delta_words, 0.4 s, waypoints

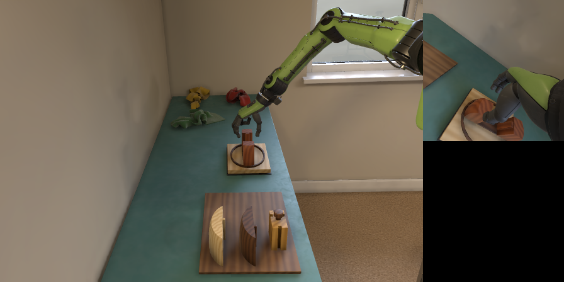R 118 607 1279, -1 100 0, -100 -1 4, 57, tips 15 10 125, 24 83 125, 7 83 125, -10 40 66. Base. Camera 1547, -2 44 90, 100 4 0

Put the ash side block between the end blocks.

R right 2 up 6 near 1 tipaway 1 open 1t500500500i500500500m500500500r500500500 B500500500
